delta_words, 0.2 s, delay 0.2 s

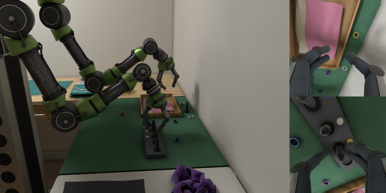R 32 466 954, -7 100 1, -93 -7 35, 39, tips 0 -28 145, 12 29 146, -12 28 146. L 119 381 1263, 12 99 1, 97 -12 20, 35, tips 0 27 145, 12 -25 146, -12 -25 146. Base. Camera 509, -1 33 94, 100 2 0

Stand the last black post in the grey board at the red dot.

R up 3 near 1 open 3t500498500i500501500m500502500 L right 1 down 1 near 1 ccw 2 open 1t500500500i500501500m500500500 B500500500
